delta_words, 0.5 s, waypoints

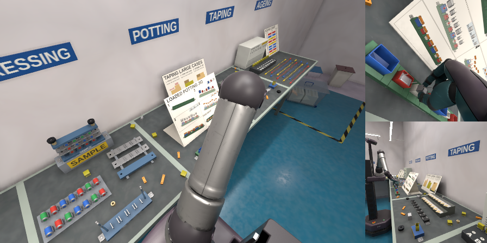R 184 708 595, 26 94 21, -67 2 74, 3, tips 16 34 124, 16 59 126, 7 44 69, -10 41 61, -21 40 55. Base. Head -45 44. Camera 759, 0 70 72, 100 0 0

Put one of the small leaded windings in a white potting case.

R left 1 down 3 near 2 tipaway 3 tipright 3 close 3t501505499i501494498m500500500r500500500l500500500
